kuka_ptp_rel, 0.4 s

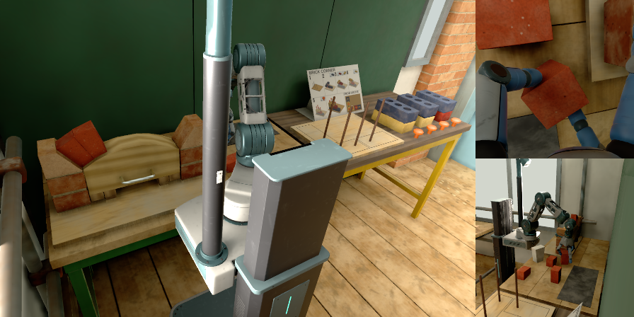R joints 42 -26 23 108 -15 59 -41, 512 -147 82, -14 18 -97, 79 61 0, 51, tips 0 -35 156, 116 0 144, 0 35 157, -117 0 144. Torso joints 575. Base. Camera -562 424 783, 71 -45 -55, -50 -86 7

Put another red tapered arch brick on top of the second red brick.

PTP_REL {A1 -2.00, A2 3.10, A3 -10.42, A4 -4.47, A5 -6.83, A6 13.13, A7 7.16}
GRIP(36.8)
SET_index({index_x -8.7, index_y 0.0, index_z 6.4})
SET_ring({ring_x 8.5, ring_y 0.0, ring_z 6.3})
